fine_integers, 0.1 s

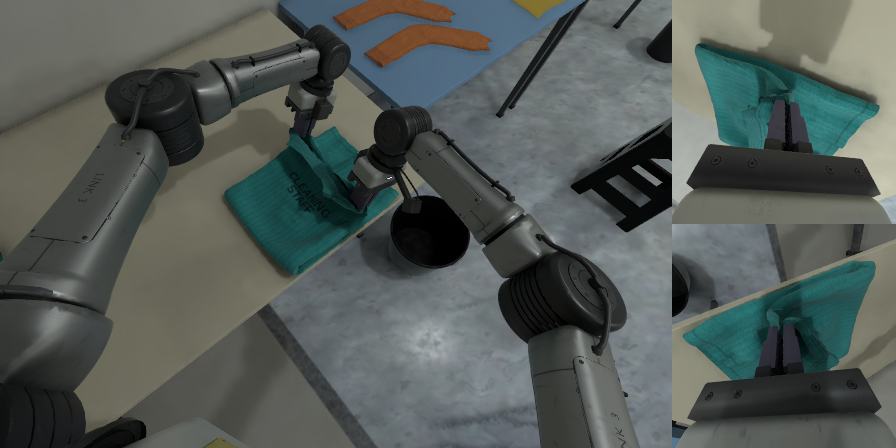R 509 109 95, -37 19 -91, -81 42 42, 4. L 619 306 95, -37 19 -91, 81 -42 -42, 4. Base. Head 26 66. Camera 213 26 653, 36 17 -92, 43 -90 0
50928,10915,9474,14906,-24523,-5386,433,61892,30642,9512,-23579,-14306,3089,402,0,0,0,4478,11573

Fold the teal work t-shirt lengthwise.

51644,10545,7876,14839,-24441,-5501,0,62601,30286,7841,-23579,-14309,3054,0,0,1,-2,4467,11573
